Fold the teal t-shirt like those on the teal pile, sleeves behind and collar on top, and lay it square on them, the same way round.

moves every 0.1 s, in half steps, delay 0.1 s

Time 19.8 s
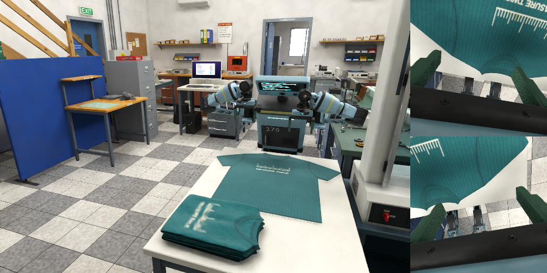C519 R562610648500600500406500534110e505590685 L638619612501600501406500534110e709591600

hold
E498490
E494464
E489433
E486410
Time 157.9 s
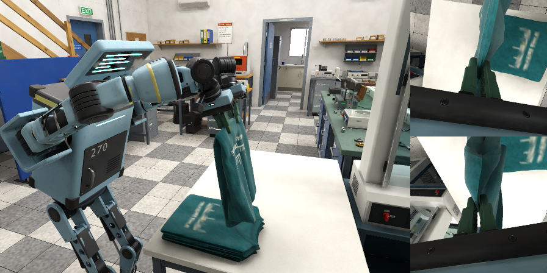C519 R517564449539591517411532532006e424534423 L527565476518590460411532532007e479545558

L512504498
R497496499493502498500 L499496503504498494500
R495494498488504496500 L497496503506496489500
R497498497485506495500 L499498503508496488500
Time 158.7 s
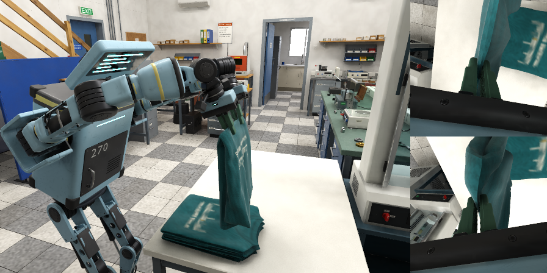C519 R521565448541591506413537532006e425533426 L531566475527590467413538532007e478543555

R499500498
L501498502
hold
hold
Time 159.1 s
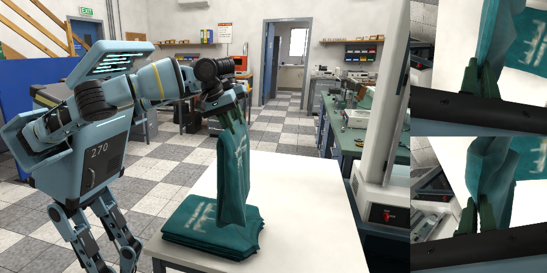C519 R521565448541591505413538531006e425533426 L530566475527590467413538532007e478543555

hold
R505504496499500498500 L506502498499500498500
R512506493498500494500 L513504495498500494500
R518508491497500493500 L519506495497500493500
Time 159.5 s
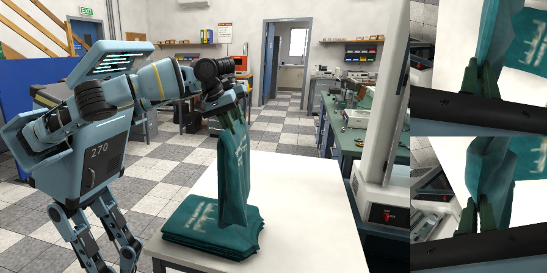C519 R521565447542591505413538531006e425533426 L531566475528590467413538532007e478543555

R520506490499500492500 L521506494497500493500
R521506492499500492500 L521506494495500493500
R520506490496500491500 L521506492495500493500
R522508490496500491500 L523506493496500491500e500500500
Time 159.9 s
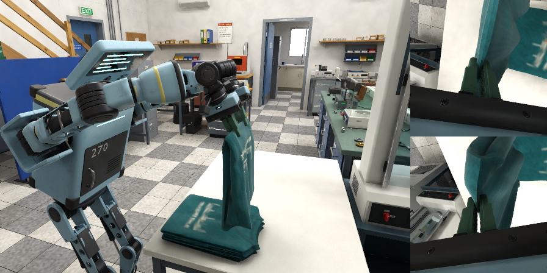C519 R525567446547588504415543531006e426535426 L535568473532588465415544531007e479545554

R522508490498500490500 L522508491496500491500
R524508489498500490500 L524506491496500489500
R525508486496500489500 L526510490494502489500
R527508487496500489500 L527508492494502489500
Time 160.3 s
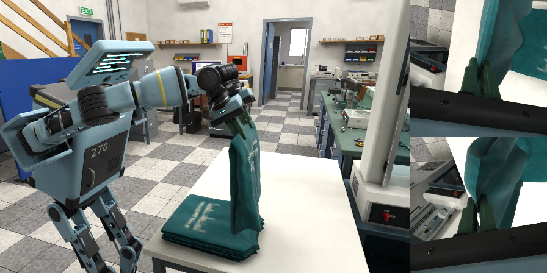C519 R530569444553585503419550530006e426537426 L540569471538584462419550530007e479546554

R526508490498500488500 L529508491496500489500
R527510487498500488500 L531508490496500489500
R528510485497498486500 L530510489494500489500
R527514487497498486500 L526514490493500488500
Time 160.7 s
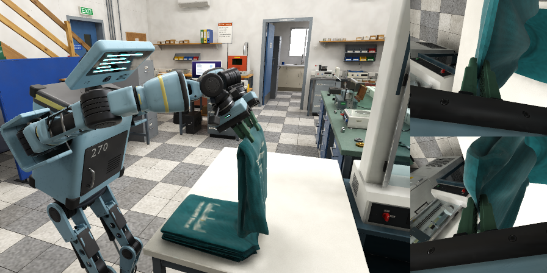C519 R536571442560580501423557528006e428539426 L546571469544580459423557528007e479549553

R524520489496500489500 L524518491495500487500
R520526490496500489500e502506495 L523524493496502489500
R520528490498500488500 L521526494494502489500
R518528491498500488500 L519530495494500489500
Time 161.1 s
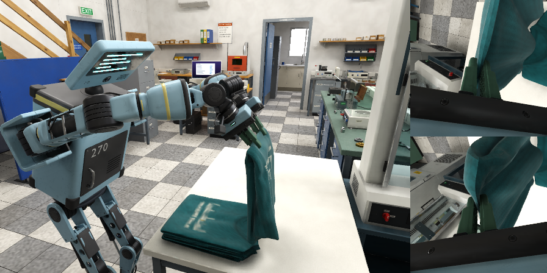C519 R541575440566575500428564526006e429542425 L551575467550574455428564527007e480552553

R517530494498498490500 L517530494495500491500
R507534495 L507534497
R496538500499500496500 L497536503499500496500e508512521
R484532504 L484532508e508508533
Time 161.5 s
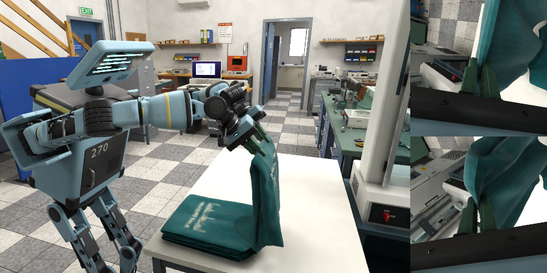C519 R544582439571571500432569525006e429545423 L554583465553570453432569525007e482557554

R474526510 L475526512e509504535
R468522512 L468522512
R464520512 L464520514
R464516512 L464516514
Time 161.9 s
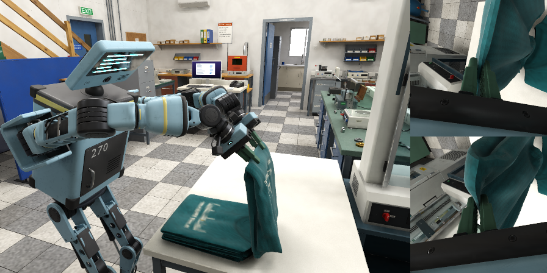C519 R539588440572570499433570524006e426544418 L549589467554569452433570524007e484558561

R462516512 L463516514
R463516514 L463518514
R463518514 L463518514
R463520514 L463520514
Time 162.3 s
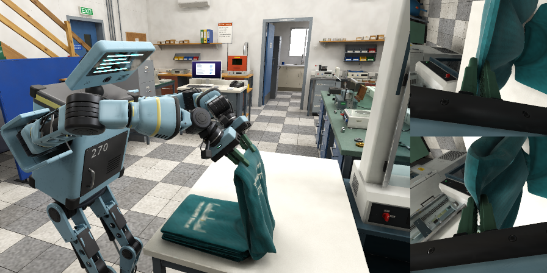C519 R531592443572570499433570524006e421540414 L541592470554569452433570524007e485559569

R463520514 L463520514
R464522514 L464524514
R466526513 L466526513e500502522
R468530512 L468528512
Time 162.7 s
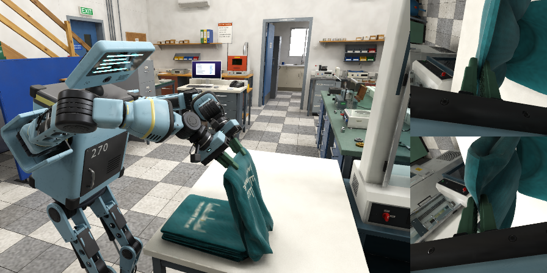C519 R523596446572570499432570524006e418537411 L533597473554569452432570524007e485561574

R468528512 L468528512
R468530510e493498494 L466532513
R468528510498502501500 L468528512502498499500
R466528513 L469528514
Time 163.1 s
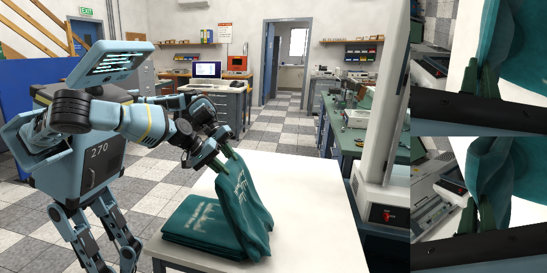C519 R516603449572570499432569525006e416537409 L526603476554569452432570524007e485563578

R466528513 L468528512
R468530512 L466530513
R468530512 L466530513
R468530512 L468530512
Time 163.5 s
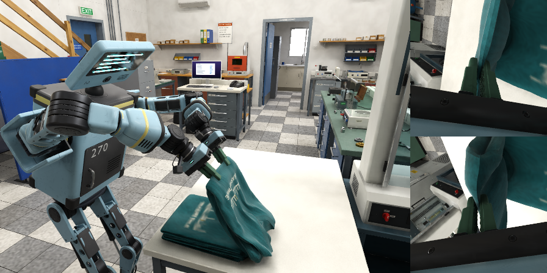C519 R509609451571570498432569525006e415538407 L519610479555570454432570524007e485565581

R470530511 L470530511
R470532511498502501500e503510497 L472532511502500499500e500508504
R472532511e503510497 L472532511
R472532511e502512495 L472530511
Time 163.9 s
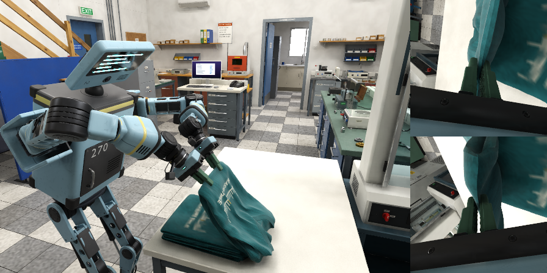C519 R502616454571570498432569525006e415541406 L512617481555570454432569525007e485569583

R472534511 L472534511500498500500
R472530511 L474530510
R472532511 L472532511
R473530508 L474530510
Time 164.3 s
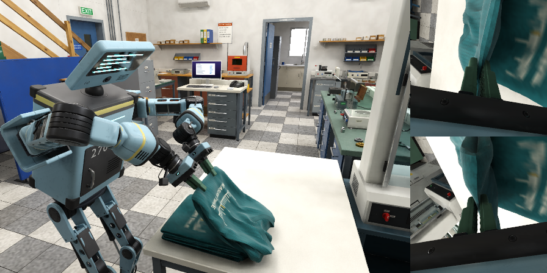C519 R496623456571570497432569525006e416545405 L506623483555570454432569524007e485572584

R473528508 L474530510502500499500
R474528510 L474528510
R476530509497502499500 L474528510
R476530509e510516505 L475528512
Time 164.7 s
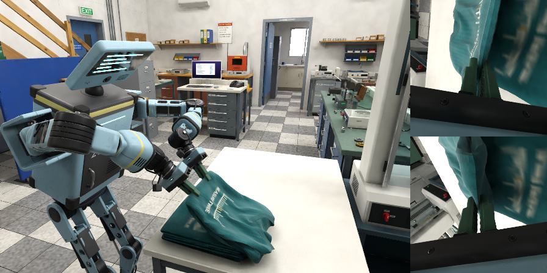C519 R490629458571570497432569525006e417550403 L500630485555570455432569525007e485576584

R476528509 L476528511
R476526509 L476528509500498500500e499512496
R476526509 L478526509e499510496
R477524507499500503500 L478526509e497516497
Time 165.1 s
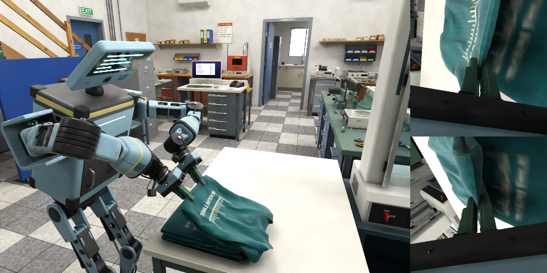C519 R485635460571570496433570525006e419554404 L495636488556570455432569524007e485580585

R476526509 L476526509503500501500
R478522509 L478522509
R478526509500502500500 L478524509
R479524508 L479522508
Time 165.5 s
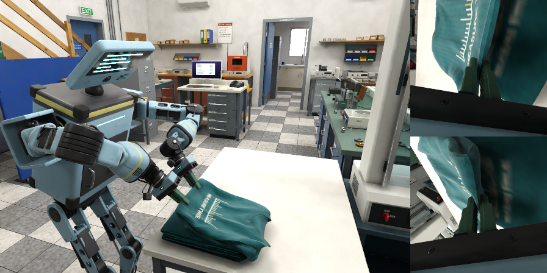C519 R480641462570571496432569524006e420558404 L490641490555571456432569525007e484584584

R479522508 L482522509502498499500
R481520507499500503500 L482522509
R481520507 L481520507
R481518507 L481520507501500502500
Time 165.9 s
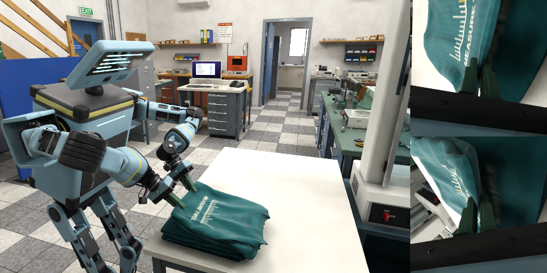C519 R476645464570572495431568525006e421562404 L486646491556571457432569525007e484587584

R481518505 L481518507
R482518505 L483516506
R485518506501502502500e507510506 L485516506
R485516506 L485516506501500502500
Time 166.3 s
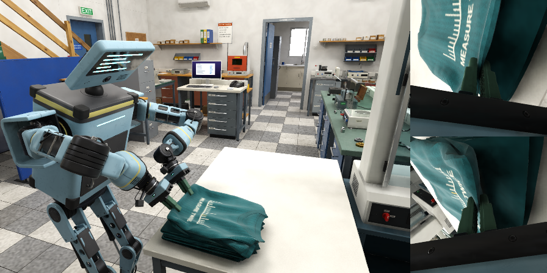C519 R472649465569572495431568525006e422566405 L482650493555572457431568525007e483591584

R485516506 L485516506
R485514506 L485516506
R486512503 L487514505
R492508501501500502500
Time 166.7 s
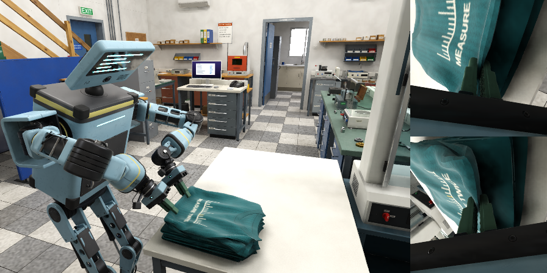C519 R469653466569573495431567526006e423569406 L479653494554572457430567525007e482594584

L498502501
R500500500 L498500501501500502500
hold
hold
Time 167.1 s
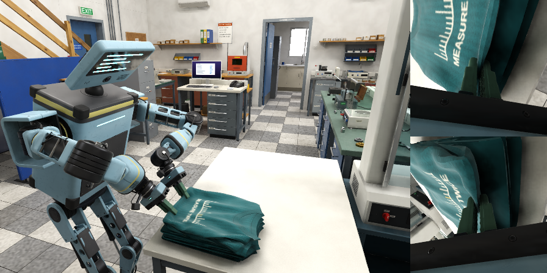C519 R468654466568573495430567526006e423569406 L478654494554573458430567525007e482594584

hold
R498500501500500500524 L500500500500500500523
R496500501 L498498501
R494498502 L494498502
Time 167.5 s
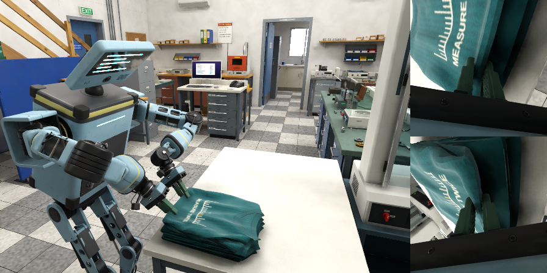C519 R468654467568573495430567526019e423570406 L478654494554573458430567525022e482594584

R496496501 L494496502e502494495
R496494501 L494496502
R493494503501500502500 L493494503501500502500
R484494504501500504500 L488492507501500504500
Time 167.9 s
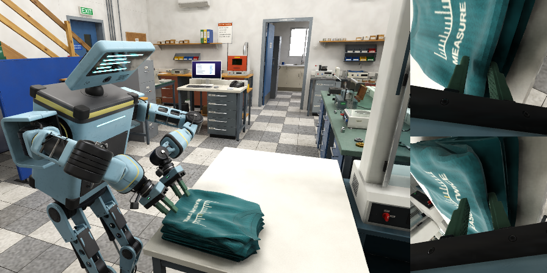C519 R466653467568573495430567526030e423569406 L476654495554573458430567525030e483593583

R476490505500500506500 L481490512504498505500
R472486506499502509500e501478504 L473488514507496506500
R465484505501502513500e500474504 L470484518508498510500
R464480501501504515500 L471480524509498512500
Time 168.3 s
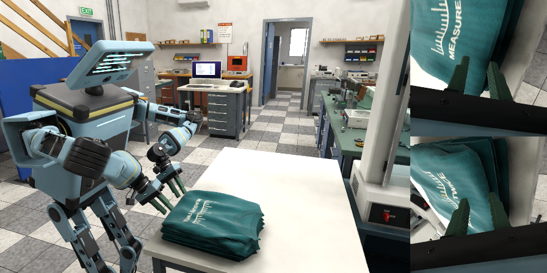C519 R461650468564577495427563526030e423567406 L472651497551576461427563527030e483592583

R463474493501504519500 L475474531510496515500
R466462483500504523500 L486462535513494518500
R468454467500506528500 L498454546519494521500
R469446452499506530500e447422469 L508448555521494522500
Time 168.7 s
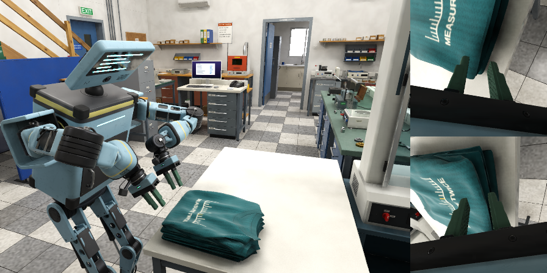C519 R453644465551586494419551529030e420559403 L467644505543585470419551529030e484587586

R475442439501506530500e430422462 L520444565521494522500e495438555
R480444431501504530500 L531444570521494522500e489438566
R487450426500504528500 L538450567520496520500e484448564
R491464431501504525500 L537464559518498519500e484466553
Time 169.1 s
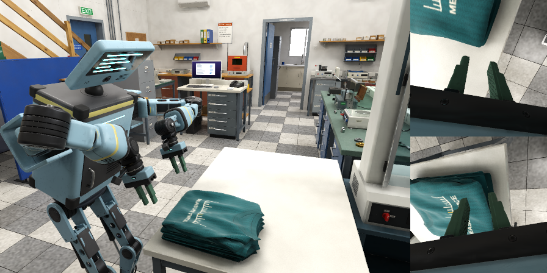C519 R448632452532595492411532532030e406543395 L472632518529594485411533532030e483575597

R494480457501502515500 L524480536509498512500e489482532
L509494512504498505500
R499500498498500501500
hold
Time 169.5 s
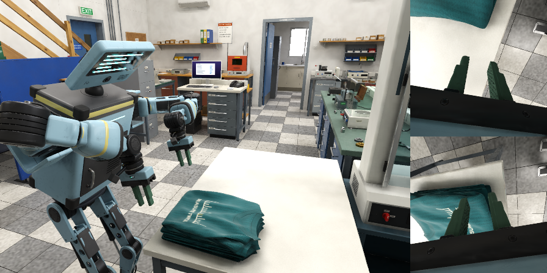C519 R447628444523597492409524533030e397540391 L476629524522597491409524533030e481570605

R504500499500500500540 L504500500500500500540
R514502492501500502500 L518504497
R528506485503500501500 L532506494499500503500
R538508481503500503500e505524490 L542508493498500505500
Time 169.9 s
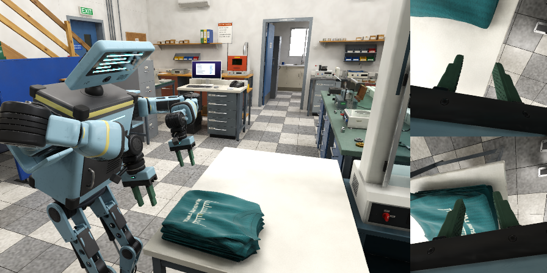C519 R449628443522597492409523533051e397540391 L479629524522597491409524533054e481570604

R543510477505500502500e504536488 L550508490e500506504
R546512474505500502500e507532491 L555510488498502505500e500504496
R551512472505500502500 L559510486498502505500
R556514472505498502500 L561516487498500505500
